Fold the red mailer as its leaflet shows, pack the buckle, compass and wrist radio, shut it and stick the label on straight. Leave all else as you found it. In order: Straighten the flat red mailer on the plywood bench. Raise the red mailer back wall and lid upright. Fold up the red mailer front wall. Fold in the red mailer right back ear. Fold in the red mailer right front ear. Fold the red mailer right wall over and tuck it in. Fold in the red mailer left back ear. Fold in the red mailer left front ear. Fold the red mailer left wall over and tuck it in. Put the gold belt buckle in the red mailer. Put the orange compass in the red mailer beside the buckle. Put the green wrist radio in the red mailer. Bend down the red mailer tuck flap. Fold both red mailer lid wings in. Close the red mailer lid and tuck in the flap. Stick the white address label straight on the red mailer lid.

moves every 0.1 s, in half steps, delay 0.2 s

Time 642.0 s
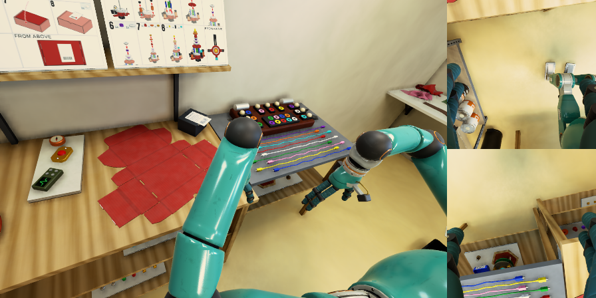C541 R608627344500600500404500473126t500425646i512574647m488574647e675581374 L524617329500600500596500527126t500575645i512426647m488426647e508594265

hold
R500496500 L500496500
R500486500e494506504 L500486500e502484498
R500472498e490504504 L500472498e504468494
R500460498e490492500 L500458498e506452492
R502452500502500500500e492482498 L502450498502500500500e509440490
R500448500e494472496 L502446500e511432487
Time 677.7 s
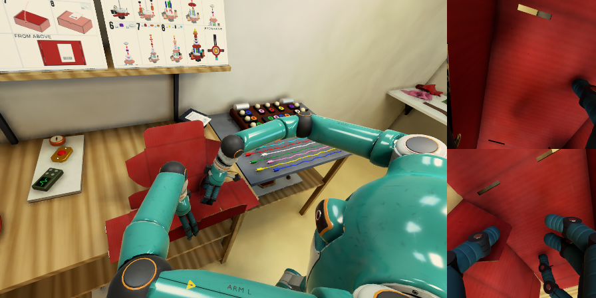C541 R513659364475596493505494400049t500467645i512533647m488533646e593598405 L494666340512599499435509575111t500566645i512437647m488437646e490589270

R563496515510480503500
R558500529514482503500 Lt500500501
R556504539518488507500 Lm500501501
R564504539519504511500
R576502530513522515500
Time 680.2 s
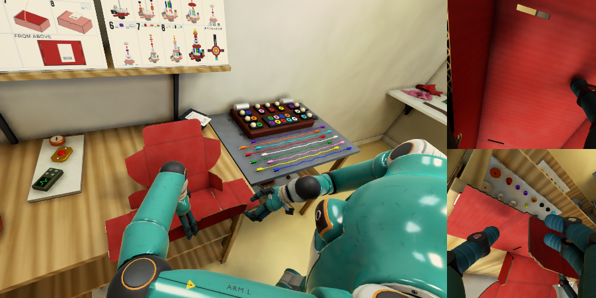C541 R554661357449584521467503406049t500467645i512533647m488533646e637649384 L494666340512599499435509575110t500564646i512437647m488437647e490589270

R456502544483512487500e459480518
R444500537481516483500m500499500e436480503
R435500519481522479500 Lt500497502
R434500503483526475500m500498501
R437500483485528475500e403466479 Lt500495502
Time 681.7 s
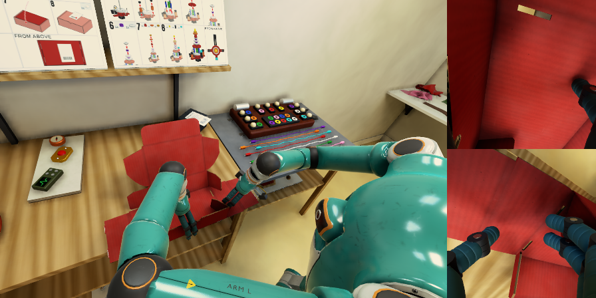C541 R539661366466593514452495412050t500467645i512534647m488533647e614631399 L493666341511599499434508575112t500566645i512437647m488437646e490588270

R558502493544458504500
R552500493550456496500 Lt500489502
R550502496552456491500
R548508496551458487500
R548518498549462486500
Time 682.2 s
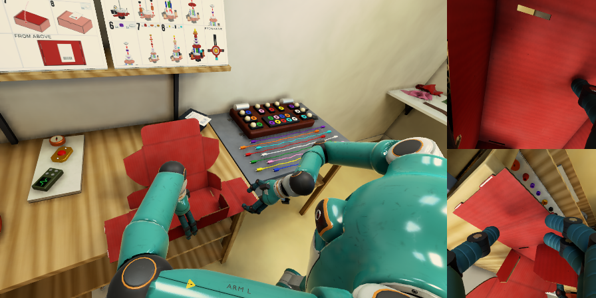C541 R556661365451582530486527405049t500467645i512534647m488533647e627628407 L493666341512599499434508575111t500565645i512437647m488437646e490589270

R536542500536474490500e512512495 Lt500489503
R522562503518486493500
R512548503506496496500
Lt500488503m500501501
R498502500500500500500 Lt500488502
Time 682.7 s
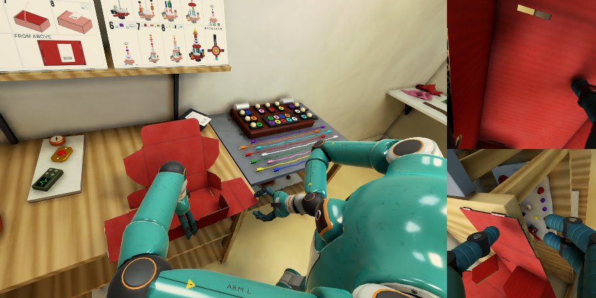C541 R566671365448574543512556418049t500467645i512534647m488533647e628628407 L493666341511599499434508575111t500565645i512437647m488437647e490589270

R498500500 Lt500488502
hold
Lt500488502
R496502504t500495500i500504500m500504499
R489500517t500487500i500512500m500513499
R480500533t500479500i500520500m500520500 Lt500487502
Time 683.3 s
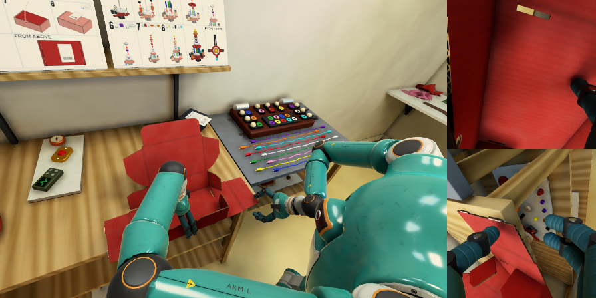C541 R566671365448574543512556418049t500466645i512534647m488533647e629629407 L493666341511599499434508575111t500565645i512437647m488437647e490589270

R478498539498498500500t500474500i500525500m500525500 Lm500502500
R480494537496500502500t500482500i500519500m500519500
R490482531490510504500t500489500
R499470522482522509500
R505470520472524509500m500502500
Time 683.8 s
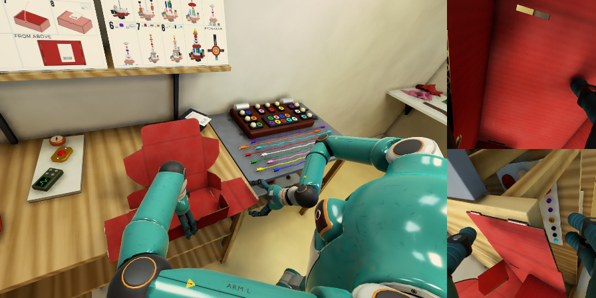C541 R561670373447574542511555417104t500439646i512560647m488560647e631624412 L493666341511599499434508575110t500565645i512437647m488438647e490589270

R503474524462522510500
R501478526456516508500
R495480526456510508500 Lm500501500
R479478527458500508500 Lt500486503
R463472530458492510500m500496501
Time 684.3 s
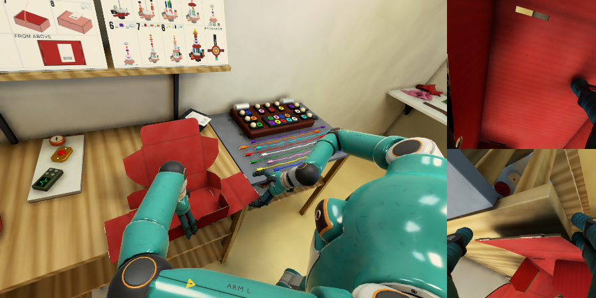C541 R562663378448581526491526404111t500436646i512562647m488566646e642618417 L493666341512599499434508575110t500565645i512437647m488438647e490589270

R454468532460488510500 Lm500500501
R450470533463486512500m500495501 Lt500485503
R446476533465484514500 Lt500484503
R446482533465484514500
R443490531465484514500m500498500
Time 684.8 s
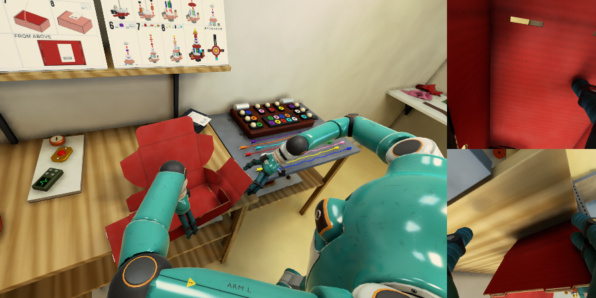C541 R552656385441581492500490401110t500436646i512562647m488563647e653603423 L493666341512599499435508575112t500566645i512437647m488437647e490589271

R443500531467486514500 Lt500483503m500501500
R443504531467486516500m500500499
R441506527465486516500m500502500
R441506519465486518500
R440508509463484522500m500503500 Lt500482502
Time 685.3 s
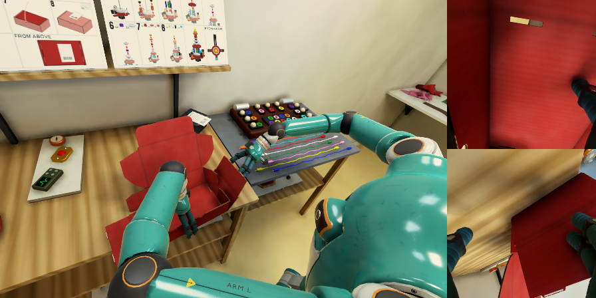C541 R537654393436565459517461410108t500436646i512562647m488560647e649601424 L493666341512599499435508575111t500566645i512437647m488437647e490589271

R440508499463484526500
R444510493465486526500
R453506488477492519500
R463504484491496512500 Lm500501499
R467502484497498510500
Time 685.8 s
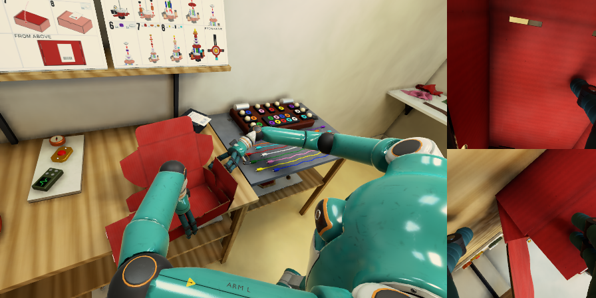C541 R522655393433533433539439431110t500436646i512562647m488563647e633621413 L493666341512599499435508575110t500564645i512437647m488437647e490589271

R469502484496498508500
R469502484496498508500
R471500483498498506500e469502488 Lm500499500
R481500489498498504500e480498495 Lt500484503m500499501
R490500493
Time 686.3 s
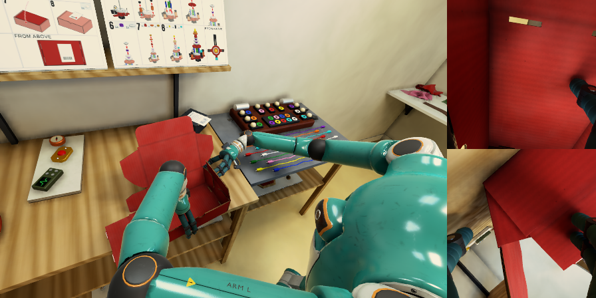C541 R514655389433524430547440435110t500436646i512563647m488564646e623626407 L493666341511599499435508575109t500563645i512437646m488438646e490589271

R501504482m500499500
R508502468
R512504459
R514506457502500500500i500497501 Lt500485502
R514506457 Lt500486502m500502500
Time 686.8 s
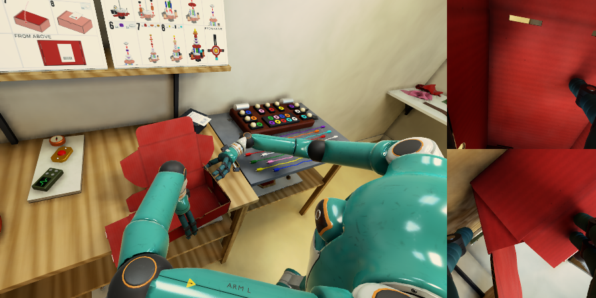C541 R514654384433521429549440436111t500436646i512565646m488563646e623627406 L493666341511599499435508575110t500563646i512437646m488436646e490589270

R512504459i500496501 Lm500502501
R512504457504500500500 Lm500503501
R512504459506500502500t500502500i500495501e524502503 Lt500487502
R507504472t500503500 Li500500501
R501506486504502500500t500504501 Lt500489502m500503501
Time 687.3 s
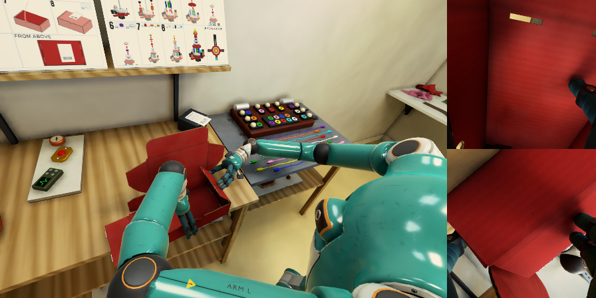C541 R518654374433522429550442436113t500433645i512564646m488563646e629630406 L493666341512599499435508575108t500562646i512437646m488436646e490589270

R496508490504502500500t500505501 Lt500491502
R493508488506502500500 Li500501500
R491510486508504500500t500506501 Lt500492502m500503501
R491510486508504500500t500506502i500496502 Lt500493502i500501499
R493510486510504498500
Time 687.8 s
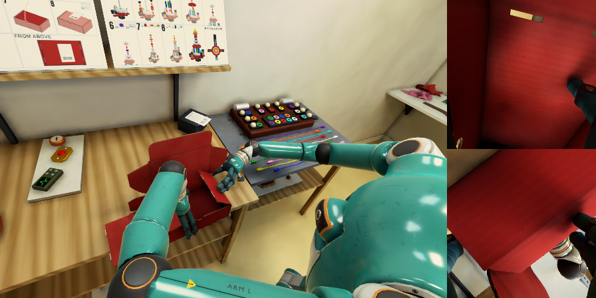C541 R518654372432523431549444433112t500434645i512563646m488563646e631630406 L493666341512599499435508575107t500561646i512437647m488437647e490588270

R493512486514504495500 Lt500494502
R493512488514506495500t500506501 Lt500495501i500499500
R495512488514506497500t500506501
R496514490514506497500 Lt500496501m500502500
R495514488514506495500i500494501 Lt500497501
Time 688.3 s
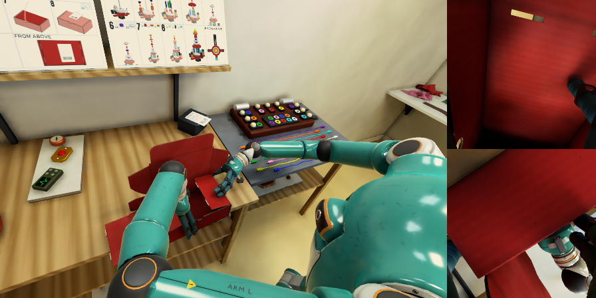C541 R516655370429531437545451426110t500436646i512564647m488563646e631627408 L493666341512599499435508575107t500561646i512437646m488438647e490588270

hold
R500510498506502496500 Lt500498501
R501512516505514482500t500504501 Lm500500501
R500512534506528468500i500493502e483404555 Lt500499501m500499500
R502508538508532466500e475382555
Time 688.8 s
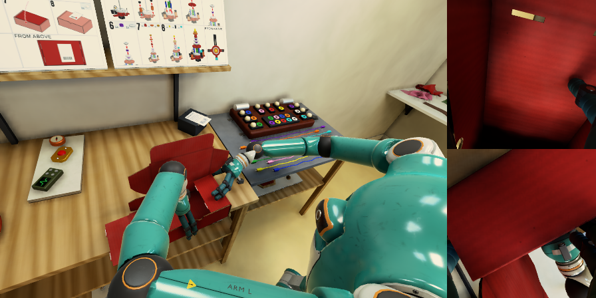C541 R516656370428538442539454420109t500437646i512565646m488563646e631624411 L493666340512599499435509575107t500562646i512437646m488439647e490588270

R507506528507530472500t500498499i500490502e480412535 Lt500499501
R511506515505526474500t500496499i500489502e493460514
R513508511505528472500i500489502e496490504 Lt500500501
R514506507506536468500i500489502e492502498
R518504501508542462500e482506493 Lt500500501
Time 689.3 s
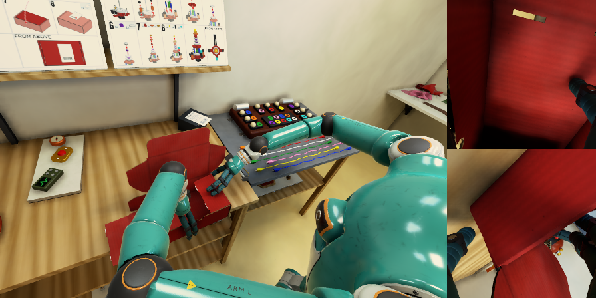C541 R517657375430560462505452413109t500438646i512565646m488563646e627604421 L493666340512599499435509575109t500563646i512437646m488437647e490588270

R520502491506548458500i500489502
R519498483506550458500 Lt500501501
R521498477508550458500i500492502
R521498471508552456500i500495502
R518498465508552456500i500498501 Lt500502500
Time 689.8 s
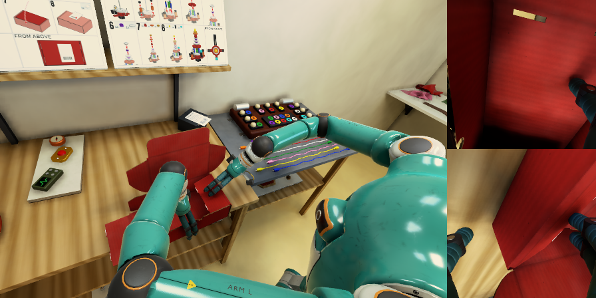C541 R523657373446584491455463419107t500436645i512558647m488563646e619604419 L494666340512599499434509575109t500563646i512437646m488437647e490588270

R514496465508550456500i500499501
R510500467510546459500i500500501
R507510470510540465500i500501500 Lt500503499
R501526482509526478500i500501500
R496538494i500502499
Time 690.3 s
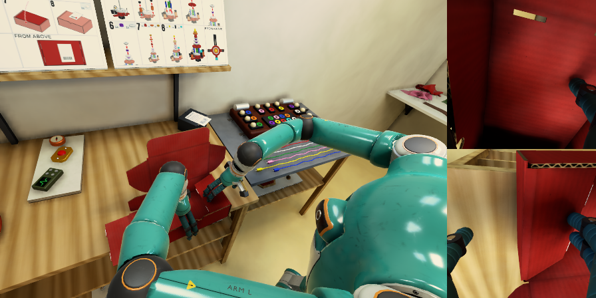C541 R528656365482597514416492447107t500436645i512559648m488563646e597602407 L494666340511599499434508575109t500563646i512437646m488437647e490588270

R492544500
R492544500i500501499
R494530500 Lt500503500
Lm500499500
R498502502i500499500
